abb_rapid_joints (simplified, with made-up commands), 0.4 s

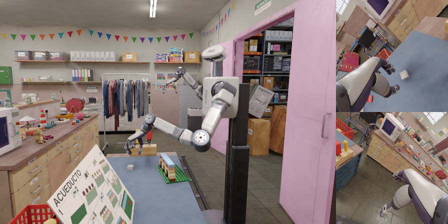R joints -44 73 89 122 92 -98 15, 340 -477 451, 0 0 -100, 100 0 0, 96, tips 15 -12 123, 21 106 124, 4 106 125, -13 107 122, -28 104 102. L joints 31 28 -33 98 19 -79 26, 605 207 120, 0 11 -99, -100 9 1, 40, tips 15 -20 124, 23 -74 125, 6 -75 125, -10 -40 66, -21 -39 59. Torso joints 800. Base. Camera 491 1399 522, -7 -99 -13, -100 7 0
T_ROB_R: MoveAbsJ [-44.1,73.0,89.4,122.2,92.0,-98.1,15.3], v10, fine, tool0;
T_ROB_R: g_MoveTo 96.0;
T_ROB_R: Set_thumb [14.9,-12.0,123.1];
T_ROB_R: Set_index [21.1,105.6,124.2];
T_ROB_R: Set_middle [3.9,106.3,125.3];
T_ROB_R: Set_ring [-12.6,106.7,121.6];
T_ROB_R: Set_little [-28.2,104.4,102.2];
T_ROB_L: MoveAbsJ [31.3,28.1,-33.2,98.1,18.6,-79.1,26.0], v10, fine, tool0;
T_ROB_L: g_MoveTo 40.0;
T_ROB_L: Set_thumb [15.0,-19.6,124.2];
T_ROB_L: Set_index [23.4,-74.4,125.2];
T_ROB_L: Set_middle [6.2,-74.7,125.1];
T_ROB_L: Set_ring [-9.8,-40.2,65.8];
T_ROB_L: Set_little [-21.5,-39.4,59.3];
Set_torso [800.3];
Set_base [0.0,0.0,0.0];

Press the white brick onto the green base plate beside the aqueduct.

T_ROB_L: MoveAbsJ [33.3,25.2,-36.1,87.3,18.2,-69.3,20.0], v150, fine, tool0;
T_ROB_L: g_MoveTo 42.3;
T_ROB_L: Set_thumb [14.9,-18.1,124.1];
T_ROB_L: Set_index [23.4,-75.4,125.2];
T_ROB_L: Set_middle [6.2,-76.0,125.0];
T_ROB_L: Set_ring [-9.8,-40.2,66.8];
T_ROB_L: Set_little [-21.3,-39.4,59.4];
Set_base [0.0,0.1,0.0];
